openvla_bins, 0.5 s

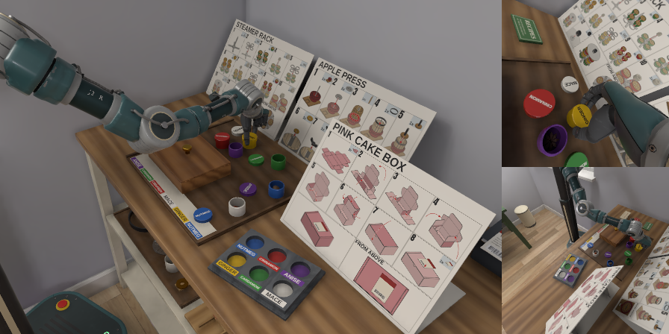R -3 -102 1410, -1 80 60, 21 -59 78, 45, tips 16 12 125, 24 72 125, 5 72 125, -10 43 56, -22 42 51. Base. Camera 812, 1 -80 -60

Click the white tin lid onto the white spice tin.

122 107 127 128 136 135 165 128 124 128 128 138 128 129 138 128 128 126 135 128 126 133 128 128 128
